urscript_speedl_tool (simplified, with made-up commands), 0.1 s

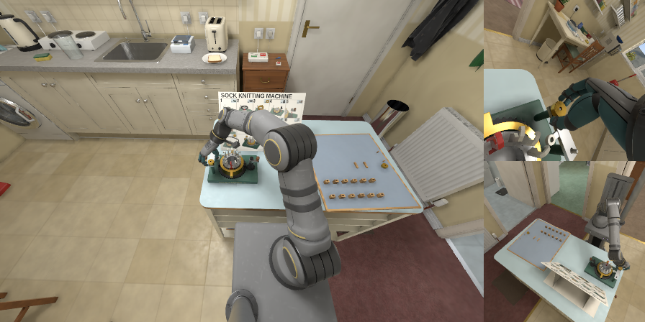R -135 574 412, 0 100 1, -89 1 -45, 31, tips 12 17 105, 20 61 105, 5 61 105. Base. Camera 699, 0 81 58, 100 0 0

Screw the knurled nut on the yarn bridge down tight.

speedl(in_tool([-0.001, -0.006, 0.001, 0.00, -0.04, -0.22]), a=5)
rq_move(158)
set_thumb([0.000, 0.000, 0.000])
set_index([0.000, 0.000, 0.000])
set_middle([0.000, 0.000, 0.000])
set_base([0.000, 0.000, 0.00])
